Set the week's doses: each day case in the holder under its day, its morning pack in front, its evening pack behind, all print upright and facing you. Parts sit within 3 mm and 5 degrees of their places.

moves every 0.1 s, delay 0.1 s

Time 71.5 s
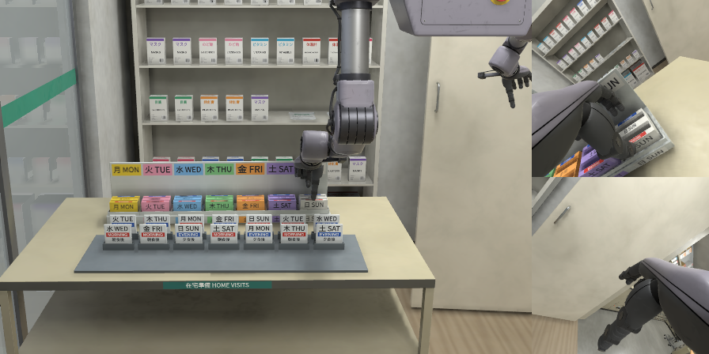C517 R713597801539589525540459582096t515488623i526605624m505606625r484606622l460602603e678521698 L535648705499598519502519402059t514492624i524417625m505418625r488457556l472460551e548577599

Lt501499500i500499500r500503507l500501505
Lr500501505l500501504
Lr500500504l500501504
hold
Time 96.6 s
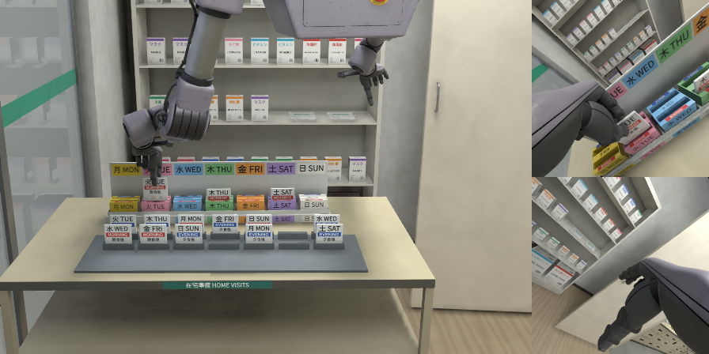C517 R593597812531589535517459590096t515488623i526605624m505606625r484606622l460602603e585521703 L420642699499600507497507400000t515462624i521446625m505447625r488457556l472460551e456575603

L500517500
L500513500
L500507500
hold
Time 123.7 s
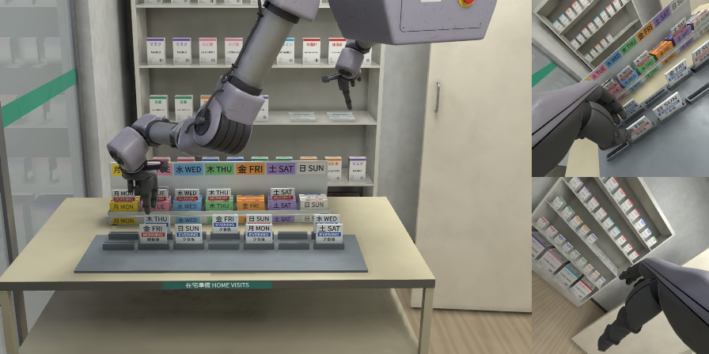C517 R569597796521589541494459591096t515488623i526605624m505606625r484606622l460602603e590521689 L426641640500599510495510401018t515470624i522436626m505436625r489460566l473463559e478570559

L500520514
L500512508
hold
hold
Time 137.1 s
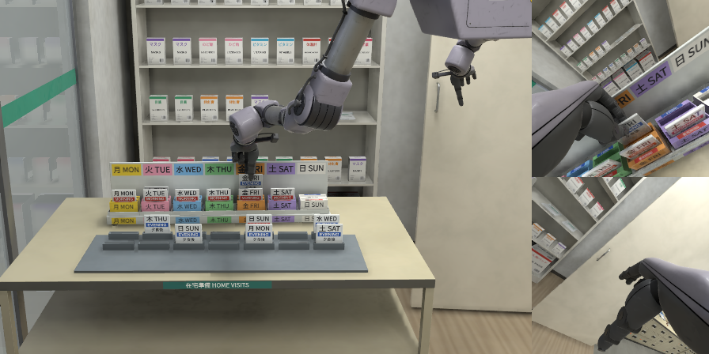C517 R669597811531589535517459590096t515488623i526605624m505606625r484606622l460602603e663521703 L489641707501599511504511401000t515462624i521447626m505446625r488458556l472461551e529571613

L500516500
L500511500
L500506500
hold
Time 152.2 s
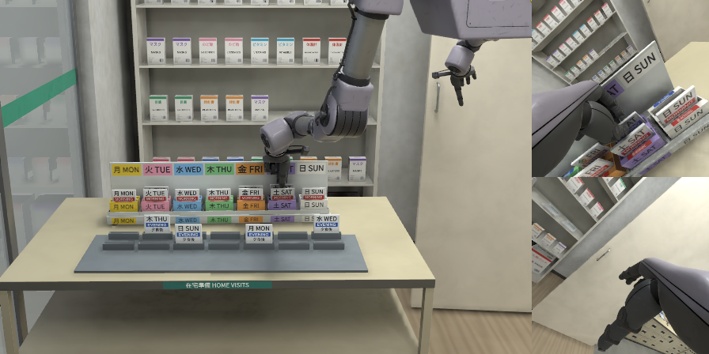C517 R669597811531589535517459590096t515488623i526605624m505606625r484606622l460602603e663521703 L512648708501599511494511401000t515462624i521446625m505447625r488457555l472460551e543575611

L500501500t500501500i500500499m500500499
Li500499500m500499500
Lm500499500
Lt500501500i500499500m500499500
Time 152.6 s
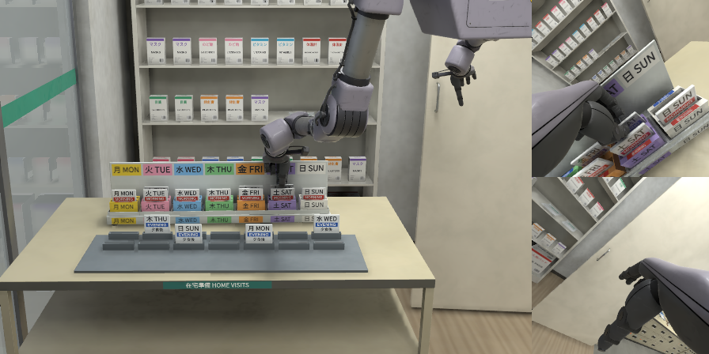C517 R669597811531589535517459590096t515488623i526605624m505606625r484606622l460602603e663521703 L512648708501599511494511401002t515463624i521445625m505446625r488457555l472460551e543575611

Lt500502500i500498500m500498500
L500495500t500502500
L500489500i500498500m500497500r500501502l500501501
L500479500m500497500r500501505l500501504
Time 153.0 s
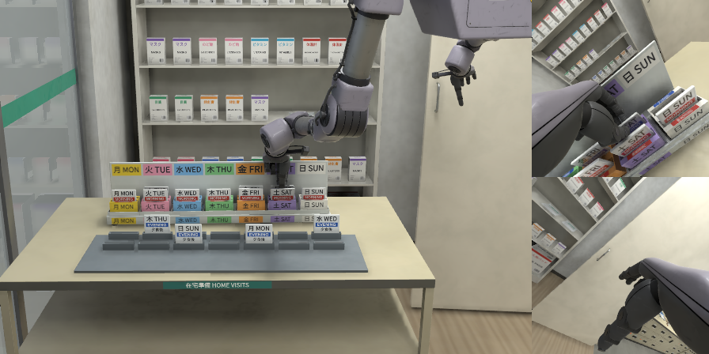C517 R669597811531589535517459590096t515488623i526605624m505606625r484606622l460602603e663521703 L512648708501599511494511401005t515465624i521443625m505444626r488457555l472460551e543575611

L500470500i500499500r500503506l501502506
L500475500r500502506l500501506
L499489500r500501505l500501505
Lr500500504
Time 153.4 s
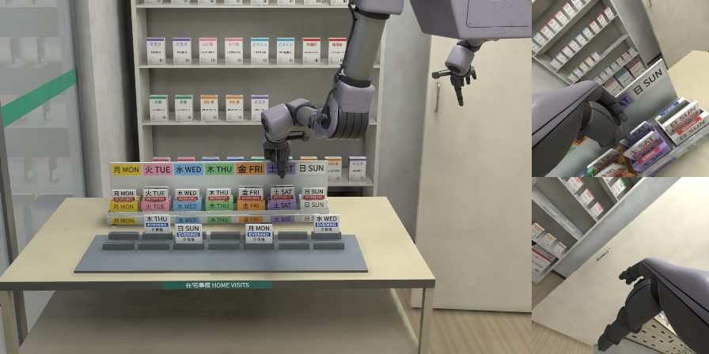C517 R669597811531589535517459590096t515488623i526605624m505606625r484606622l460602603e663521703 L512638708501599512494512401008t515465624i521441625m505441626r489460561l473462555e544576608

hold
hold
hold
L492502492t500503500i500496500m500497499
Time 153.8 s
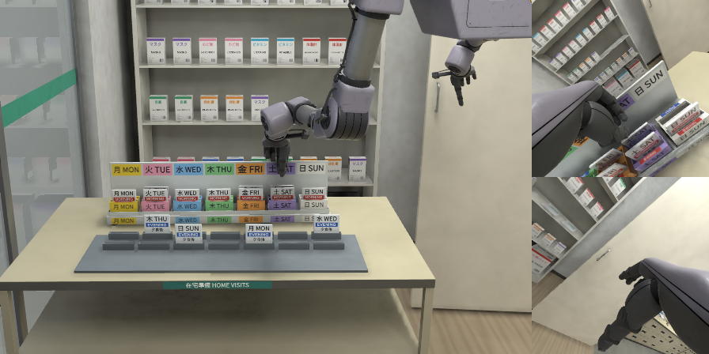C517 R669597811531589535517459590096t515488623i526605624m505606625r484606622l460602603e663521703 L512637708501599511494511401009t515465624i521441625m505441626r489460566l473462559e544576607

L483504482t500505500i500495500m500495499
L473505472
L467506467
L462507463501499500500
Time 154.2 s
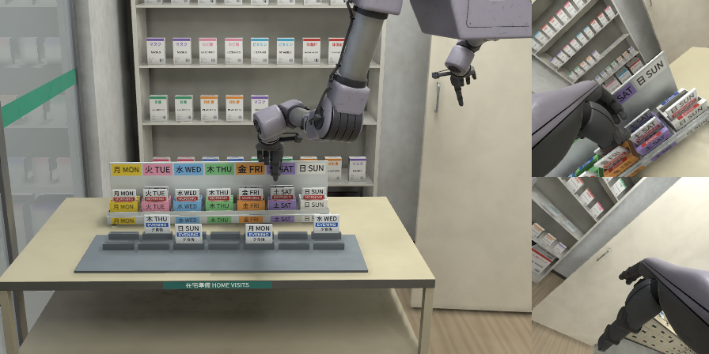C517 R669597811531589535517459590096t515488623i526605624m505606625r484606622l460602603e663521703 L508638703501599511494511401016t515469624i522438625m505438625r489460566l473462559e538576602

L463507463
L464507463500499500500
L463507463500499500500
L462507462
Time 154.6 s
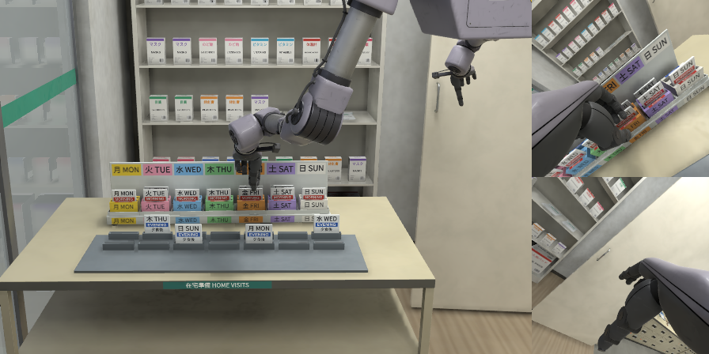C517 R669597811531589535517459590096t515488623i526605624m505606625r484606622l460602603e663521703 L492641688501599512495512401018t515470624i522436625m505436625r489460566l473462559e525572589

L463507463501499500500
L464507464
L463507463500499500500
L463506463500499500500
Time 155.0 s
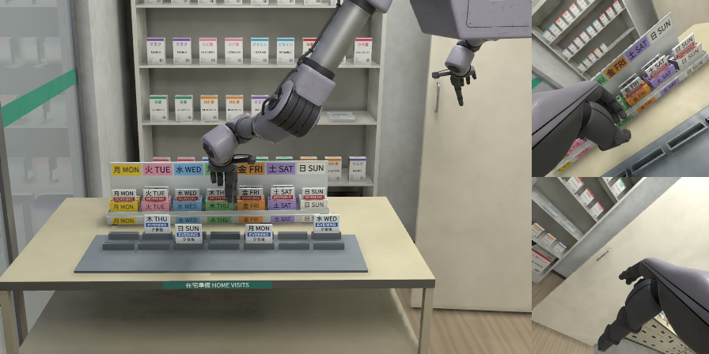C517 R670597811531589535517459590096t515488623i526605624m505606625r484606622l460602603e663521703 L474644670501599513496513401018t515470624i522436625m505436625r489460566l473462559e512565579

L463506463
L465507464500499500500
L468506468
L475505475
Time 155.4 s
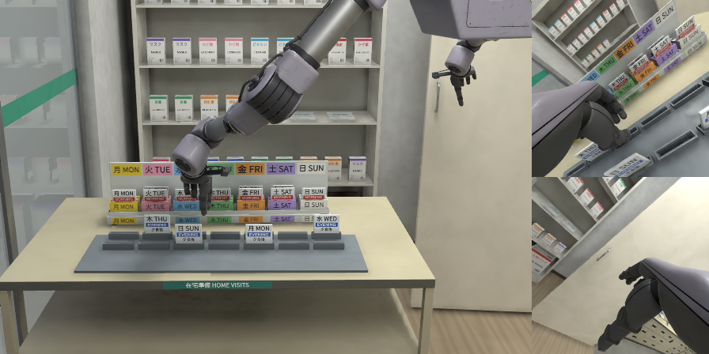C517 R669597811531589535517459590096t515488623i526605624m505606625r484606622l460602603e663521703 L458647654500599513498513401018t515470624i522436625m505436625r489460566l473462559e502557576

L481503482501500500500
L491502491
hold
hold
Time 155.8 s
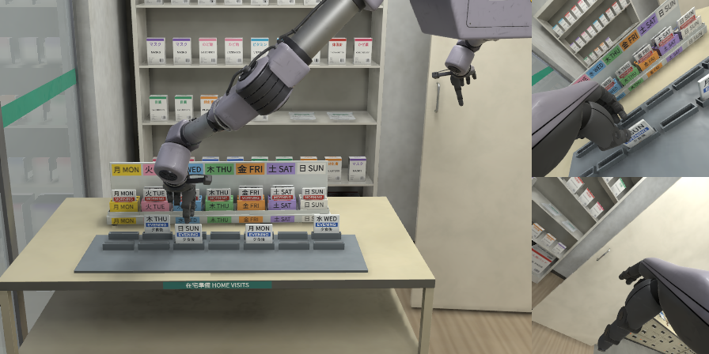C517 R669597811531589535517459590096t515488623i526605624m505606625r484606622l460602603e663521703 L449648646500599514498514401018t515470624i522436625m505436625r489460566l473462559e498554579

hold
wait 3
L501501500
hold
hold
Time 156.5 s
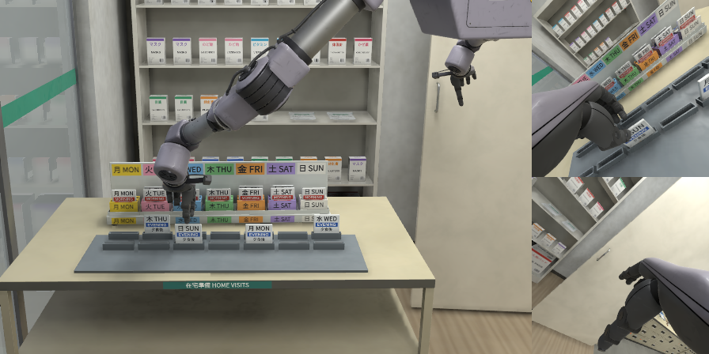C517 R669597811531589535517459590096t515488623i526605624m505606625r484606622l460602603e663521703 L450649646500599514498514401018t515470624i522436625m505436625r489460566l473462559e498554579

hold
L499507500499499500500t500497500i500503500m500502500
L499513500t500495500i500504500m500504500
L500515500i500504500
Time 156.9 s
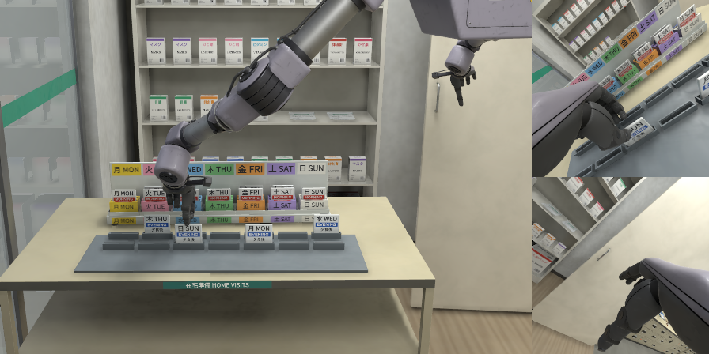C517 R669597811531589535517459590096t515488623i526605624m505606625r484606622l460602603e663521703 L449651646500599513499513401016t515469624i522438625m505437625r489460566l473462559e499554580

L500513500t500496500i500505500m500504500
L500509500t500496500i500505500m500504500
Lt500496500i500505500m500504500
Lt500496500i500505500m500504500
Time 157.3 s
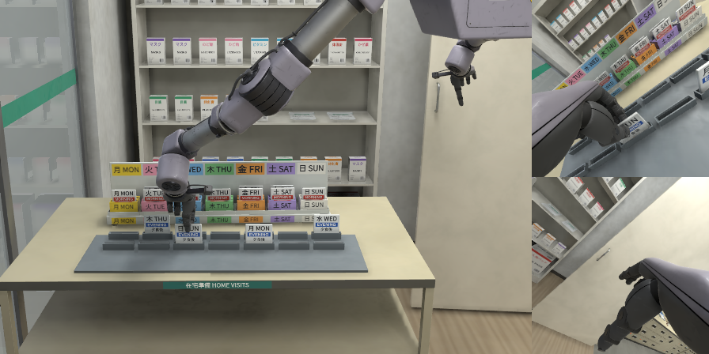C517 R669597811531589535517459590096t515488623i526605624m505606625r484606622l460602603e663521703 L450655646500599513499513401005t515463624i521444625m505442625r489460566l473462559e499556589

Lt500496500m500504500
Lt500501500i500500499m500504501
L500499500t500496499i500503499m500501500
L500490500t501490497i500506498m500502498r500500499l500500499
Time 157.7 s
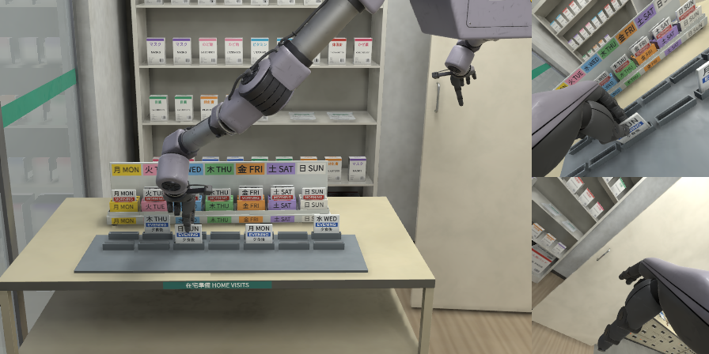C517 R669597811531589535517459590096t515488623i526605624m505606625r484606622l460602603e663521703 L449655646500599513499513401002t515463625i521445625m505446626r489460566l473462559e499556589

L502480501t501484495i499508498m500504497r500500497l500500497
L513477509t502485494i499508497m500506496
L528478521t502485495i499509497m500507497r500500497
L539482529r500500497l500500498
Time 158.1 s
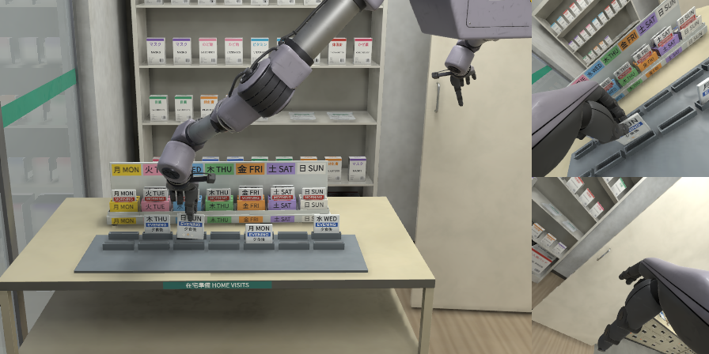C517 R669597811531589535517459590096t515488623i526605624m505606625r484606622l460602603e663521703 L451649647500599513499513401000t515461624i521446626m505445625r489460563l473462557e499555578

L543484533m500506497l500500498
L546485535r500500497l500500498
L546485535r500499497l500499498
L545486534500499500500
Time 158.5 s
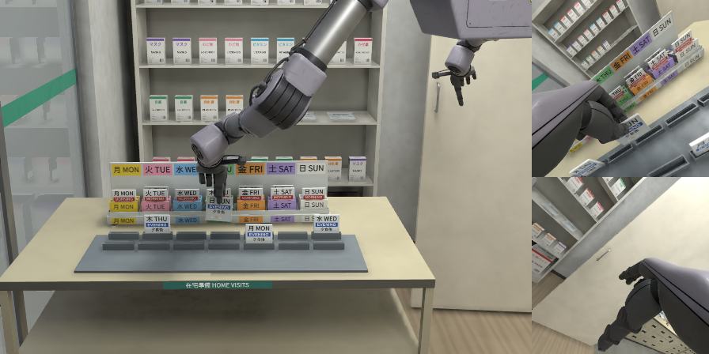C517 R669597811531589535517459590096t515488623i526605624m505606625r484606622l460602603e663521703 L469641660500599513499513401000t515461625i521446626m505446625r489460560l473462554e507559570

L544487534
L544487534r500499498l500499498
L545486534
L544486534
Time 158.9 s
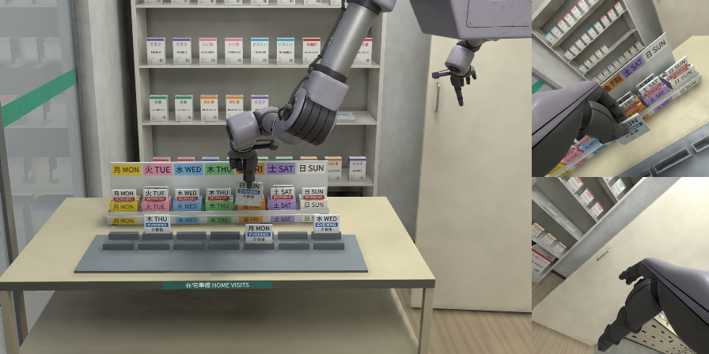C517 R669597811531589535517459590096t515488623i526605624m505606625r484606622l460602603e663521703 L491634677500599513500513401000t515461625i521446626m505446625r488459557l473461552e521569574

L544487534501499500500r500498499l500499499
L545488535
L545489534
L545491533
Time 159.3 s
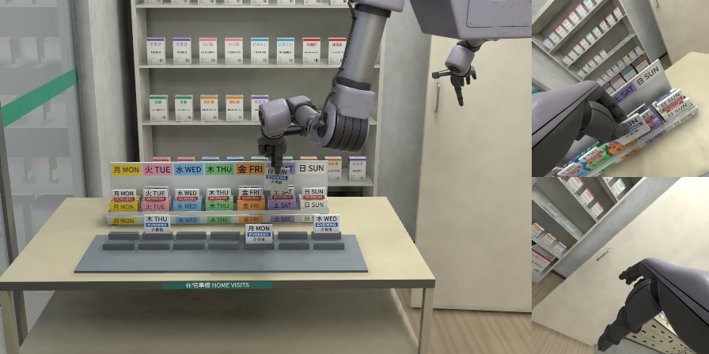C517 R670597811531589535517459590096t515488623i526605624m505606625r484606622l460602603e663521703 L511629691500599514501514401000t515461625i521446626m505446625r488457555l472460551e540577586

L547496534499500499500
L544508531
L538517527500500500500
L527523518
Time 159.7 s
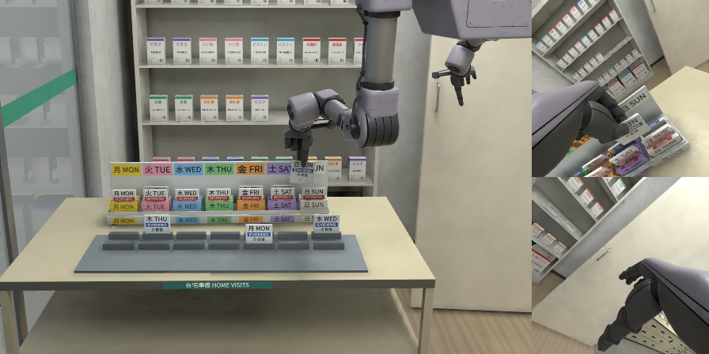C517 R669597812531589535517459590096t515488623i526605624m505606625r484606622l460602603e663521703 L530630705501599513501513401000t515461625i521446626m505446625r488457555l472460551e559578600

L514522510
L504514503500499500500
L501505500
hold
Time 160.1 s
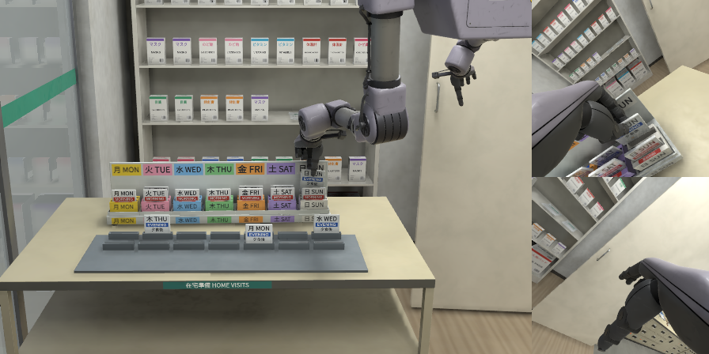C517 R669597811531589535517459590096t515488623i526605624m505606625r484606622l460602603e663521703 L535637708500599513502513401000t515461625i521446626m505446625r488457555l472460551e565577606

hold
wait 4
L498502501498499496500
L498505502497499493500
L498508502498499494500
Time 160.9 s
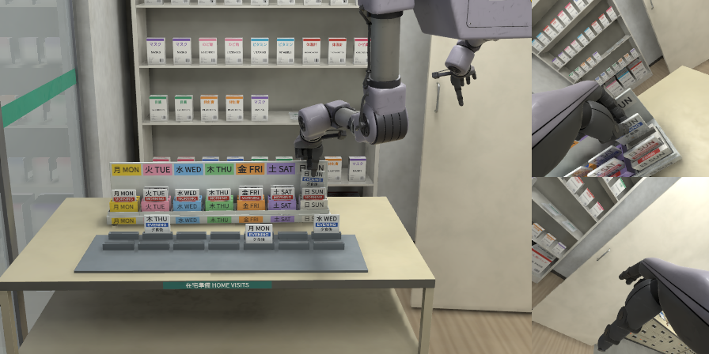C517 R670597811531589535517459590096t515488623i526605624m505606625r484606622l460602603e663521703 L535637708502599512503512401000t515461625i521446626m505446625r488457555l472460551e564577606

L500512500
L500516499
L500518500
L500515500
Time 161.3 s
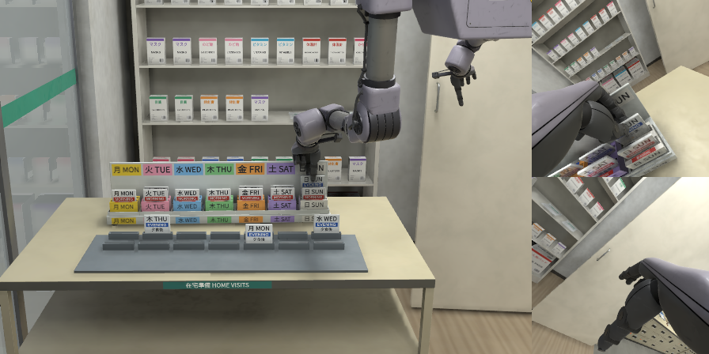C517 R669597811531589535517459590096t515488623i526605624m505606625r484606622l460602603e663521703 L535641709508599510504510401000t515461625i521446626m505446625r488457555l472460551e561577608

L500510500t503485494i499510496
L500506500
hold
hold
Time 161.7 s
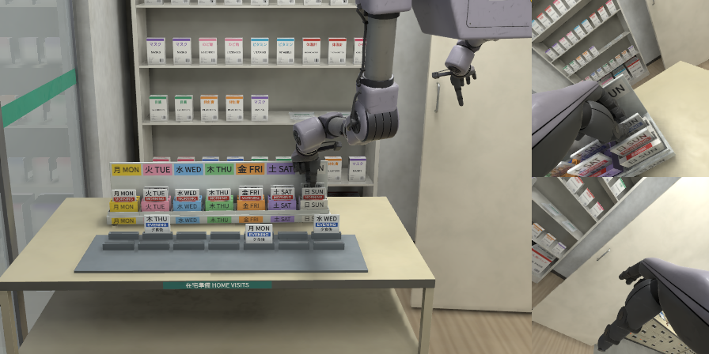C517 R669597811531589535517459590096t515488623i526605624m505606625r484606622l460602603e663521703 L535647709507599510504510401000t515461624i521446626m505446625r488457555l472460551e561577609

hold
L500501500t501492498i500505499m500503499
Lt500499500i500500501m500501500
L500501500t500501500i500499500m500499500
Li500499499
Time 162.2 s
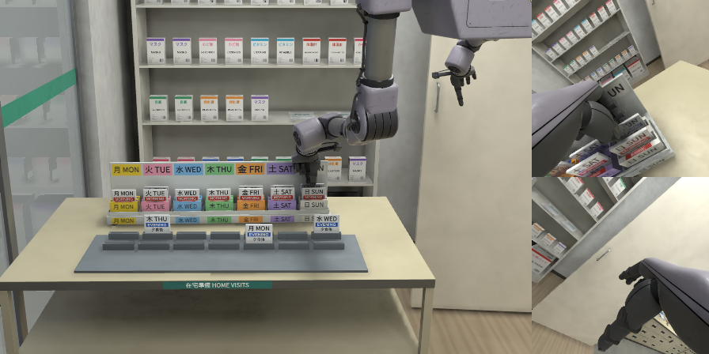C517 R669597811531589535517459590096t515488623i526605624m505606625r484606622l460602603e663521703 L535648709507599510504510401001t515462625i521446626m505446625r488457555l472460551e560577610

Lt500501499i500499499m500499499
L500499500i501494501m500498500
L500493500t501502499i500496498m500497500
L500486500i501494498
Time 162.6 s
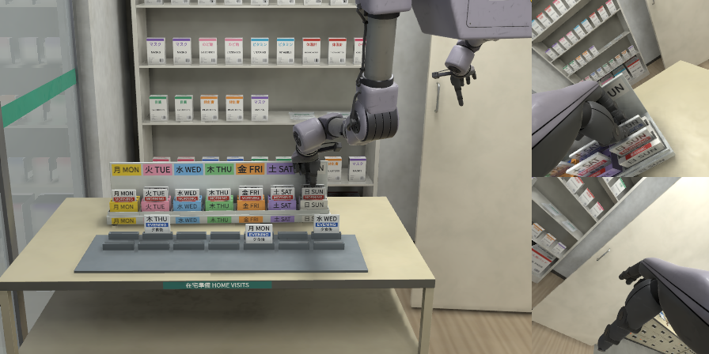C517 R669597811531589535517459590096t515488623i526605624m505606625r484606622l460602603e663521703 L535648709507599510504510401004t515465624i521447626m505444625r488457555l472460551e560577609

L500476500t500501500i501491499r500501502l500501502
L500470500i500495500r500501503
L500479500i500499501r500502504l500501503
L501493500r500501505l500501504
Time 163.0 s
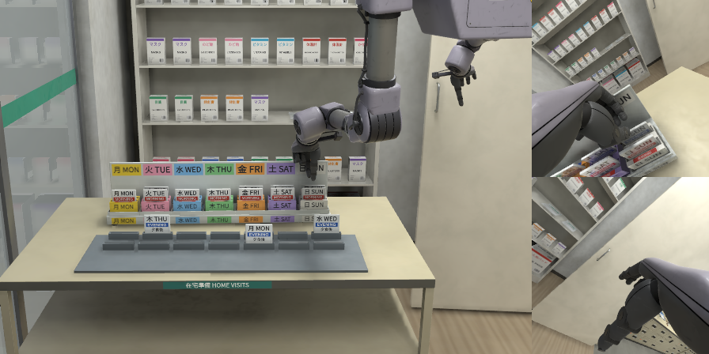C517 R669597811531589535517459590096t515488623i526605624m505606625r484606622l460602603e663521703 L535638709507599510504510401010t515466624i522439625m505442625r488457557l472461552e562577607

Lt500499500m500499500r500501505l500501504
L500500500i500501500m500499501r500501505l500501504
L499500499t500502501i500499500m500497501r500501504l500501503
L501503489t500505500i500496499m500495500
